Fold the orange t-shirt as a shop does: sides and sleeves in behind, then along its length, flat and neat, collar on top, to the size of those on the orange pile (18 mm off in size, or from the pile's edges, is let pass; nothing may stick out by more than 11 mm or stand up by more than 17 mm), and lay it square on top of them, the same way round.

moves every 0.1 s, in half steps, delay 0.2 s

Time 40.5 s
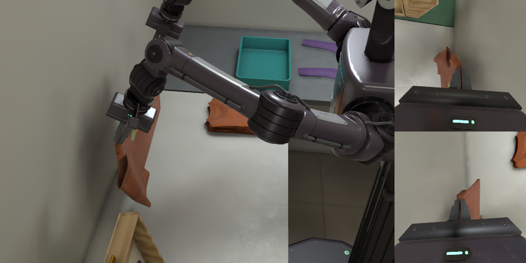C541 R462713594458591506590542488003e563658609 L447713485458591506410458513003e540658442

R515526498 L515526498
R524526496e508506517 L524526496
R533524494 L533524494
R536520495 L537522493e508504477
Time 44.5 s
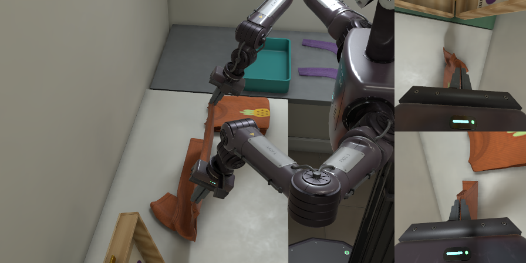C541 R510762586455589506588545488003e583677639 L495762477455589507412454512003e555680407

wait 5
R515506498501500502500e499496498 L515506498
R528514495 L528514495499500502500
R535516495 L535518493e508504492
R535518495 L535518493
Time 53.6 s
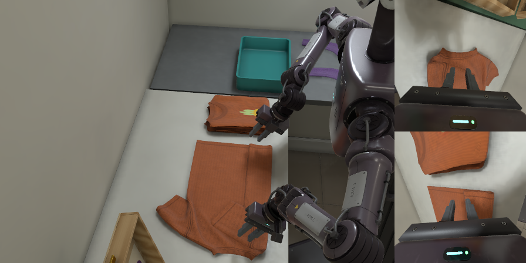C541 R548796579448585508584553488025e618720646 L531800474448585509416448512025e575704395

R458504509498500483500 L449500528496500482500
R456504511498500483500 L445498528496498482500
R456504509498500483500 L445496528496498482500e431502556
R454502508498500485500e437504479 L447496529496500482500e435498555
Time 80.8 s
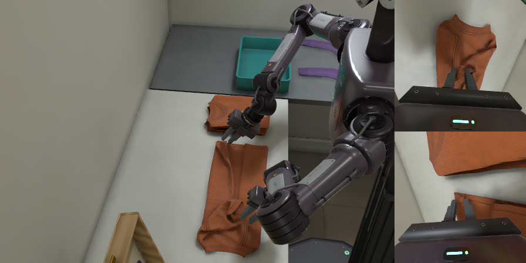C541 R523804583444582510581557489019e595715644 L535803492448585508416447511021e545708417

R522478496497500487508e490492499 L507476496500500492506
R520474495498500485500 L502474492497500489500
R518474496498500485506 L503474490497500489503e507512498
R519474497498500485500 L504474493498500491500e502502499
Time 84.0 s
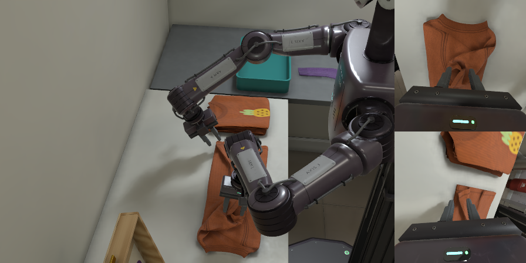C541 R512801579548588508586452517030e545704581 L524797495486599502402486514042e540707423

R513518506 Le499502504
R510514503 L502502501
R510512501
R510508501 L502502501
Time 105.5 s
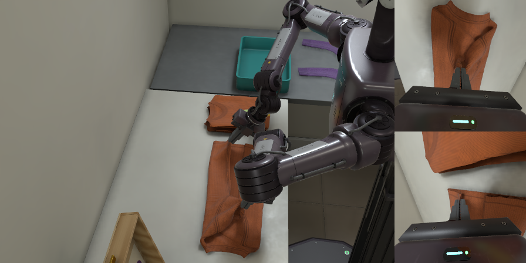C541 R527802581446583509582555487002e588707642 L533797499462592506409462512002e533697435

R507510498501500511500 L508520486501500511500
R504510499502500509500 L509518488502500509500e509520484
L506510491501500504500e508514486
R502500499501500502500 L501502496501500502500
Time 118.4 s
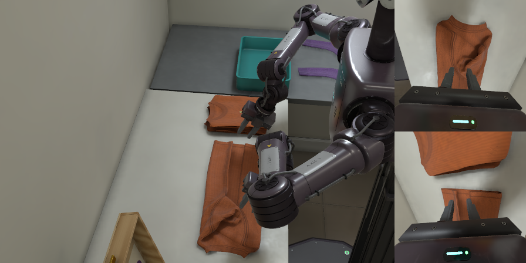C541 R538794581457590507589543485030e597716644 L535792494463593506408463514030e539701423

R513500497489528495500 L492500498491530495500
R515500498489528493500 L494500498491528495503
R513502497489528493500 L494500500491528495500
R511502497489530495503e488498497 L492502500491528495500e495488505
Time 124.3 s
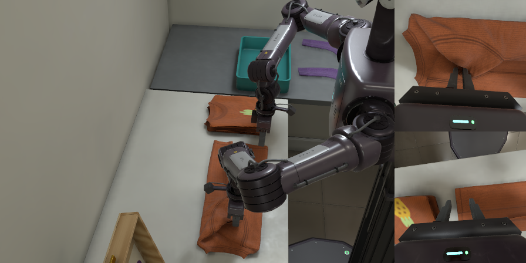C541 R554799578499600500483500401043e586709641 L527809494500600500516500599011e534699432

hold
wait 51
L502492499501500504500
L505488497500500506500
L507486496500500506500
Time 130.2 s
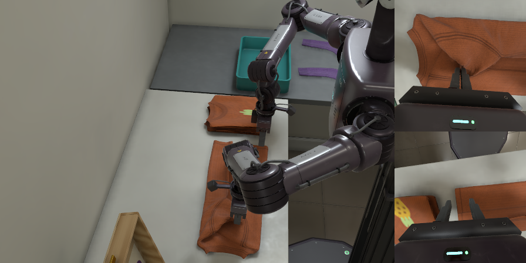C541 R554799578499600500483500401043e586709641 L528806493495600501516500599003e535698429

L516500496500500508500
L516500496502500509500
L514500495502500507500
L514500494502500507500
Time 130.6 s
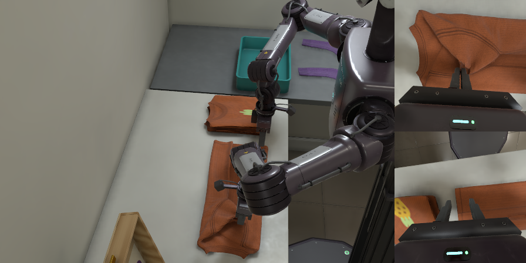C541 R554799578499600500483500401043e586709641 L530806492490599502516500599003e536698428

L516500494502500509500
L516502496500500508500
L514500495500500506500
L509500498501500504500
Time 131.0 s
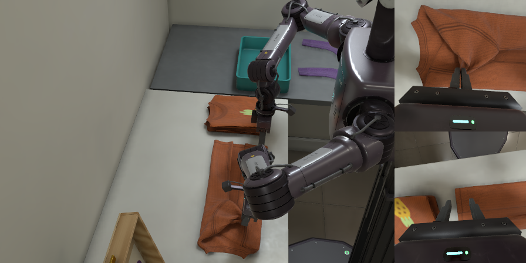C541 R554799578499600500483500401043e586709641 L534806491483598503516500599003e537698426

hold
hold
L502498499
hold
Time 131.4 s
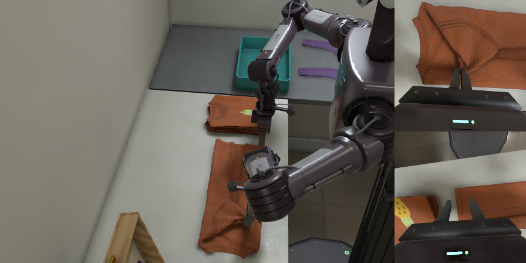C541 R554799578499600500483500401043e586709641 L535807491480598503516500599003e538699425

hold
L499500496493498502500
L498502491487498503500
L498502491483498502500
L498500491482496504500
L498500491482496504500
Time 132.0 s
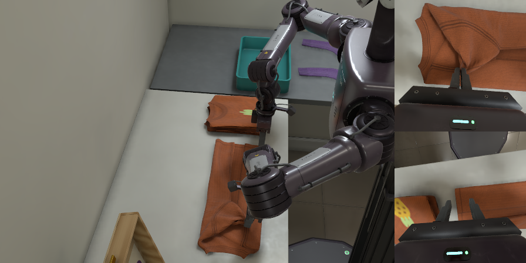C541 R554799578499600500483500401043e586709641 L535807490479598498516505599003e536700429

L499500489482496504500
L499500487484496504500
L499502489485496502500
L500500494489498501500
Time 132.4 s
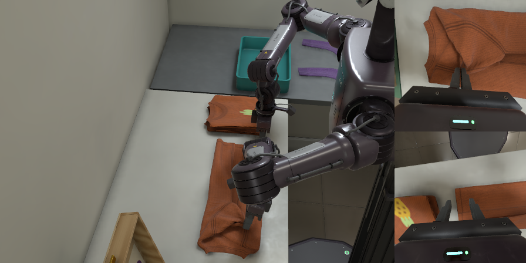C541 R554799578499600500483500401043e586709641 L534807488477596485512518598003e531701439

hold
hold
hold
L503498505506500500500
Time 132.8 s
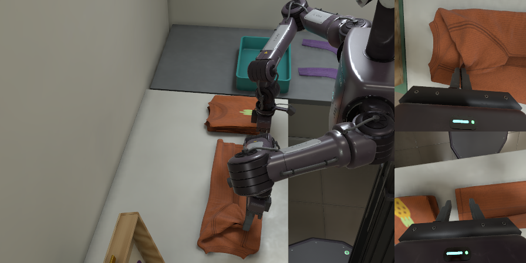C541 R554799578499600500483500401043e586709641 L534807487476594477511526596003e529702445

L503496513511502499500
L502494515511502499500
L502494515511502499500
L503494513511504499500
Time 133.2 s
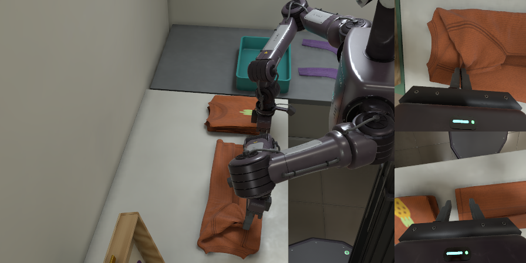C541 R554799578499600500483500401043e586709641 L534807488476595480511523597003e530702443

L505494514511504499500
L505494514511502497500
L505496514511502499500
L508498508512502503500
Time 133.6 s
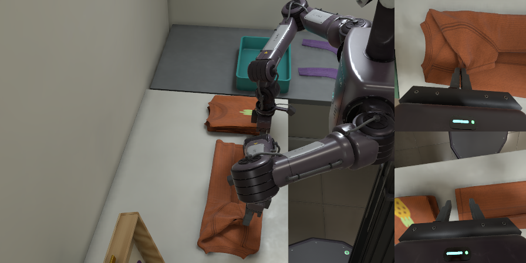C541 R554799578499600500483500401043e586709641 L534806492477597489514514598003e531701438

L514502504509502506500
L516502500508502510500
L516502502507502512500
L516502502508502510500e504504495
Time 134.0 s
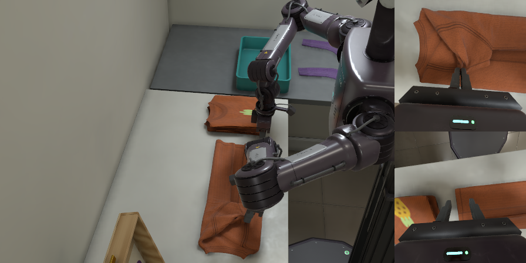C541 R554799578499600500483500401043e586709641 L536806494475597497515507599003e533701434

L516502502508502510500
L516502502508502510500
L516502502508500508500e512516478
L510500501505500505500e511514482
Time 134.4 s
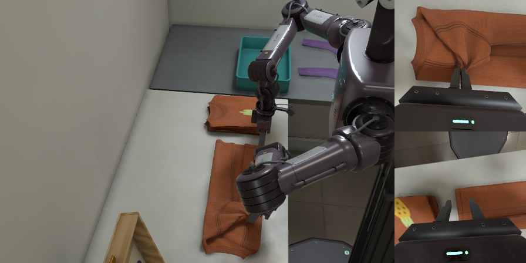C541 R554799578499600500483500401043e586709641 L539806494468595502516503599003e534702433

hold
hold
hold
hold
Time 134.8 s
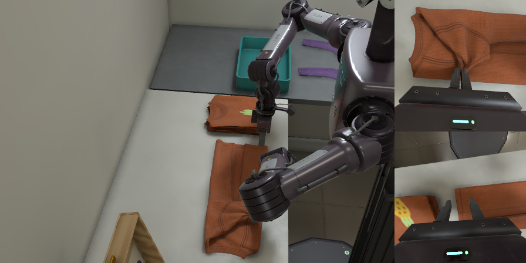C541 R554799578498600500483500401043e586709641 L541807495463593506516500599003e536705430

L492484500
L479470501
L473466501501500498500
L473466499
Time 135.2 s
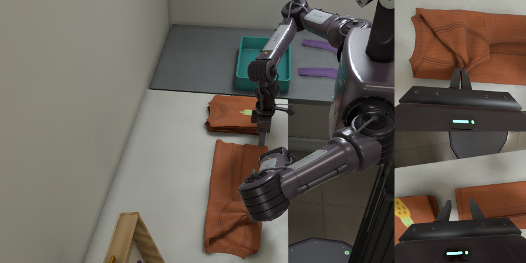C541 R554799578499600500483500401043e586709641 L540806495463593506516500599003e536704430

L475466499499500498500
L475466501499500498500
L473466501499500498500
L471466500499500496500
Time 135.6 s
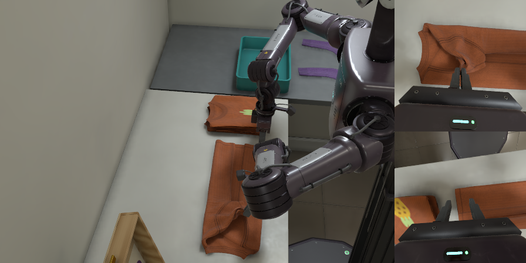C541 R554799578499600500483500401043e586709641 L534799495464593506517500599003e537699427

L465468501498500491500
L458466503497500487500
L453466506498500483500
L453468506497500481500e495472511
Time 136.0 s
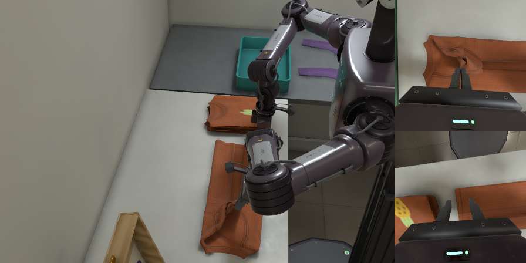C541 R554799578499600500483500401043e586709641 L528792495468594505517500599003e537693425

L453468504496500482500
L455468504498500483500
L461478506498500485500
L464490505497500487500
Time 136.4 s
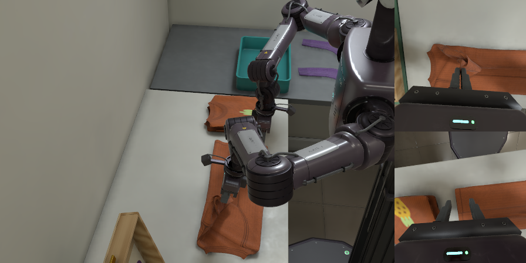C541 R554799578499600500483500401043e586709641 L516784496482598503517500599003e537688427

L467496506498500485500
L467498506498500485500
L467498506497500487500
L467498506497500487500e484488545
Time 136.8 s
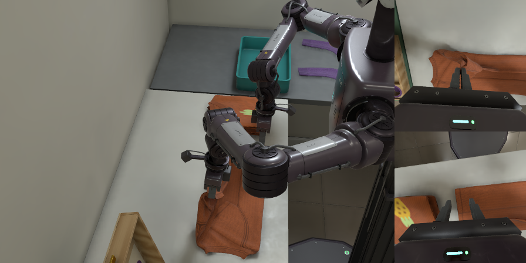C541 R554799578499600500483500401043e586709641 L508781497492600502517500599003e534686432

L467496506497500487500e484480552
L468494504497500487500e486486550
L481496501
hold
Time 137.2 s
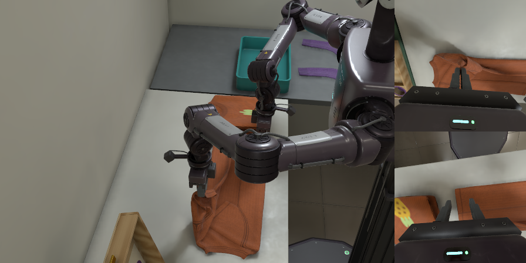C541 R554799578499600500483500401043e586709641 L499781499505600499517500599003e531684440

L502498499
hold
hold
hold
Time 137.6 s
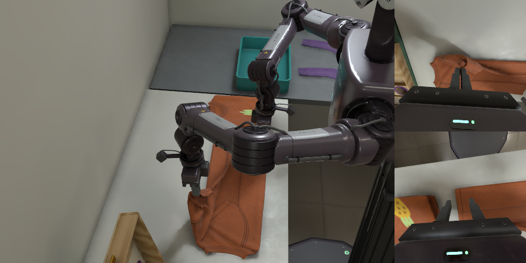C541 R554799578499600500483500401043e586709641 L497780499508600499516500599003e530683444

L518504496500500508500
L535506493502500515500
L544504491505500520500
L543504493505500520500
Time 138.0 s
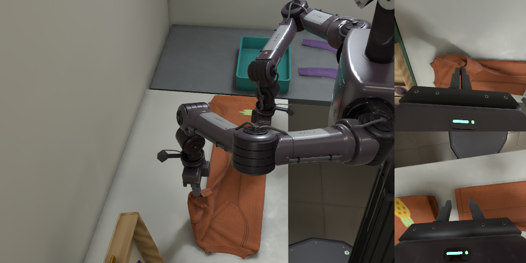C541 R554799578499600500483500401043e586709641 L498781499506600498517501599003e531683442

L541506495503500519500
L541510495503500519500
L539516494504500518500
L535520493502500515500
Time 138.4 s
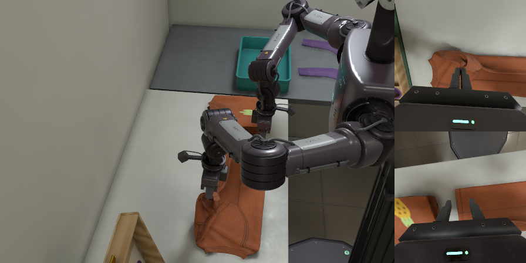C541 R555799578498600500483500401043e586709641 L507782498491600501517500599003e534684433

L535522493503500513500
L535524493503500513500
L535524493504500516500
L535524493502500515500
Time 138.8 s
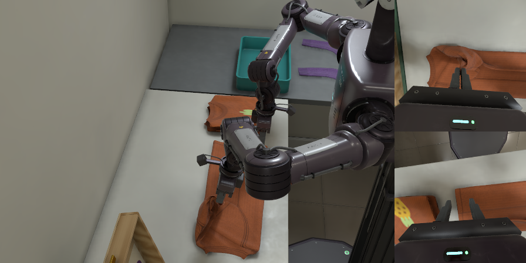C541 R554799578499600500483500401043e586709641 L514786497480598503517500599003e536686428

L531522494503500513500
L526524495503500513500
L522526496503500513500e497516503
L522526494501500511500
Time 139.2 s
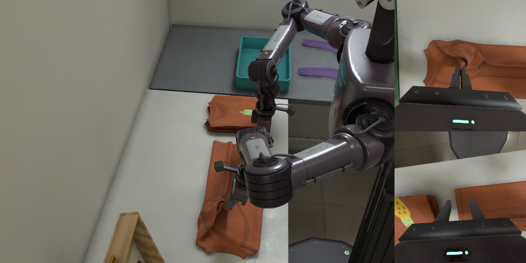C541 R554799578499600500483500401043e586709641 L521791496469595505517500599003e537691427

L521524493501500511500
L522524494503500511500e507532489
L518522495503500511500e509534484
L514520495502500509500e510532486
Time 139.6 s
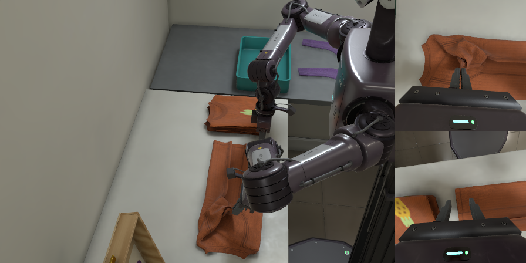C541 R554799578499600500483500401043e586709641 L526798494460591506516500599003e536695427

L511518497500500506500e508528486
L510518494500500506500e509522488
L512518495502500507500e512518487
L511516497e509514488
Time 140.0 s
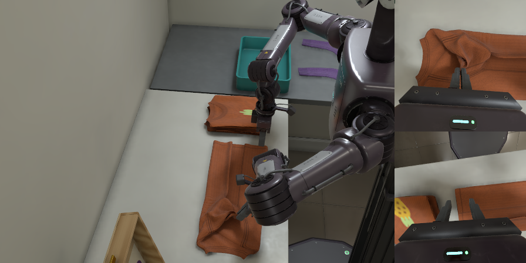C541 R554799578498600500483500401043e586709641 L529802494454589508516500599003e539702424

L507510496501500502500e506506493
Le502500499
hold
hold
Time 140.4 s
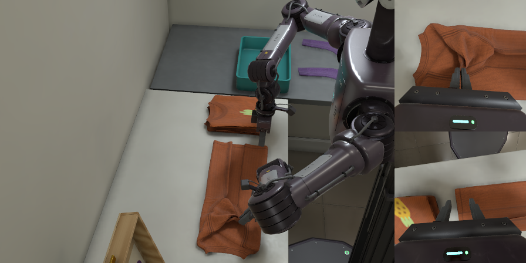C541 R554799578499600500483500401043e586709641 L531806493451587508516500599003e541705422

L505500497e505502497
L508500494e511506489
L510502494e512510485
L510502494e511508489
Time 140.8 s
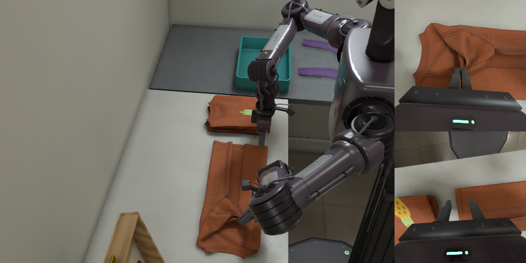C541 R554799578499600500483500401043e586709641 L531806492451587508516500599003e541705421

L508500494e508502492
L508500494
hold
L502500499
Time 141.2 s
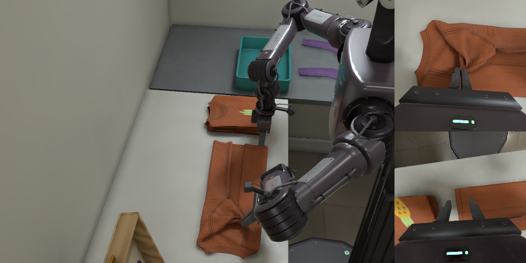C541 R554799578499600500483500401043e586709641 L533807491451587508516500599003e543707419

hold
hold
L502498499500500500517
hold
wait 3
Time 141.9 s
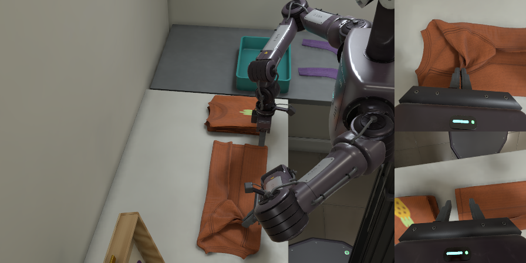C541 R554799578499600500483500401043e586709641 L533807491451587508516500599005e544706418

hold
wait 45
L507490498
L513482497
L518478496
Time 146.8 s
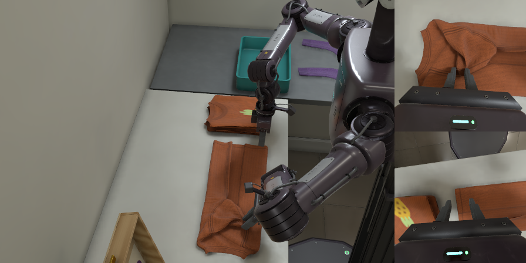C541 R554799578499600500483500401043e586709641 L533807491451587508516500599020e544706418

L515480498
L502482501497500489500
L487486501496502476500
L480488499495500472500
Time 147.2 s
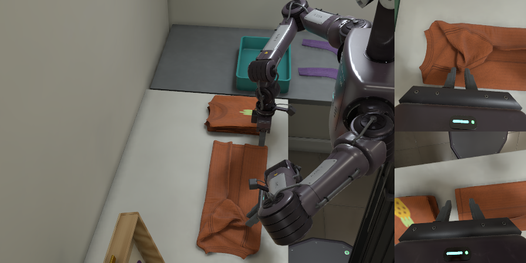C541 R555799578499600500483500401043e586709641 L536802490452587508516500599020e545706416

L479488501495498474500
L483488502493500471500
L483486502493500471500
L483486502495500472500
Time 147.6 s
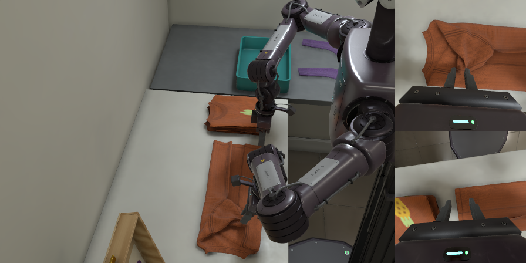C541 R554799578499600500483500401043e586709641 L532800491471596505516500599020e544706417

L485488502497500474500
L491492502498500485500
L498496501
hold
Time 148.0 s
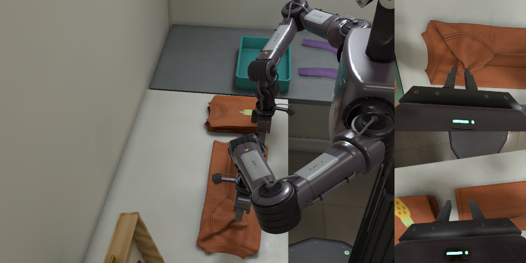C541 R554799578499600500483500401043e586709641 L528798491489599502516500599020e541703421

L502498499500500500500
hold
hold
L495502511499500498512
L490506522499500496525
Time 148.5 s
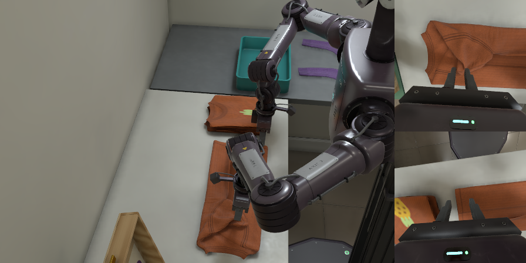C541 R554799578498600500483500401043e586709641 L528797491491600502516500599020e541702421

L489506526499500496500
L489504526500500494537
L487504525500500494500
L487504524499500496533
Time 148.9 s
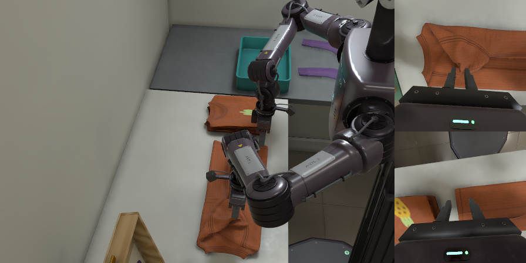C541 R554799578499600500483500401043e586709641 L526798495494600501516500599023e538703426

L489504524499500496500
L490506522499500496500
L492514512
L499520504
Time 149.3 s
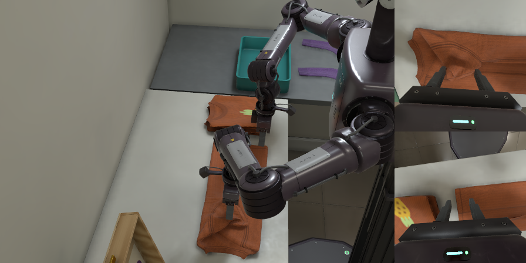C541 R554799578499600500483500401043e586709641 L523799501499600500516500599070e534704433

L502524499
L502524499
L502524499
L501522498
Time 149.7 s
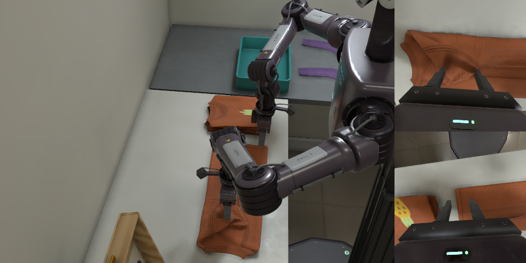C541 R554799578499600500483500401043e586709641 L522804502500600500516500599070e533706435

L501514498
L502508499
L502506499
L502506499
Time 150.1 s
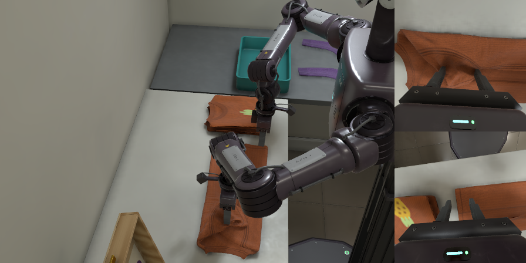C541 R554799578499600500483500401043e586709641 L521808502500600500516500599070e533709436

L502506499
L502506499
hold
hold
